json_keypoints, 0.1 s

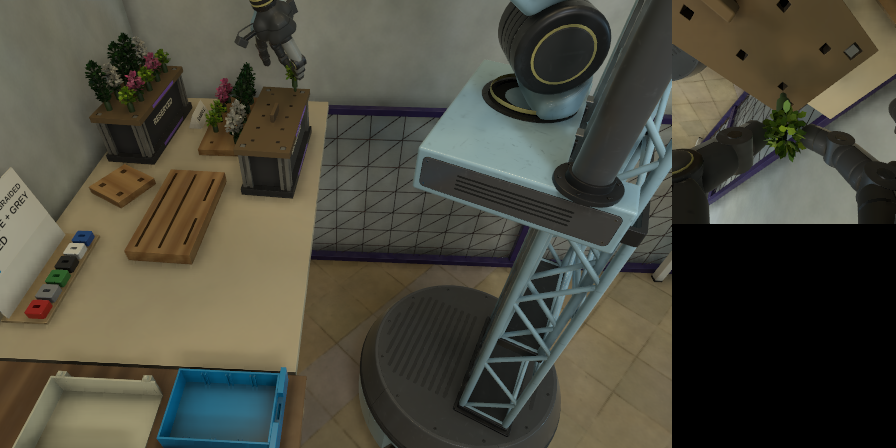R 636 -112 1014, -13 -32 -94, 89 -45 3, 25, tips 0 -25 175, 30 95 176, 0 23 178, -30 106 172. Base. Camera 10 777 1521, 35 -62 -70, -87 -49 0
{"arm": {"points": [651.2, -73.9, 1126.5, 615.5, -102.3, 1013.2, 656.1, -122.5, 1014.6], "thumb": [0.0, -25.2, 174.9], "index": [30.3, 95.1, 176.4], "middle": [0.0, 23.5, 177.6], "ring": [-30.3, 106.0, 171.6]}, "base": [0.0, 0.0, 0.000]}

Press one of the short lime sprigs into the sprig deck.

{"arm": {"points": [653.7, -61.9, 1118.0, 623.9, -97.9, 1006.4, 652.1, -111.9, 1007.9], "thumb": [0.0, -11.4, 169.8], "index": [30.3, 94.9, 176.5], "middle": [0.0, 0.4, 168.7], "ring": [-30.3, 108.3, 170.5]}}
